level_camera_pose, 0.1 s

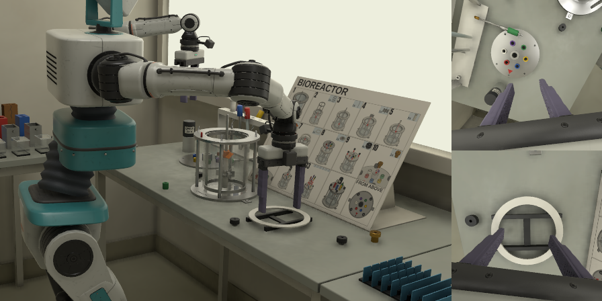R 168 562 1673, 0 100 0, 91 0 42, 96. L -114 376 2261, 0 100 0, -45 0 -89, 55. Base. Camera 607, 1 24 97, 100 -4 0
R542640668500600500591500542096 L471594815500600500455500411055 B500500500

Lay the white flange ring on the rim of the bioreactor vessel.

R542644669
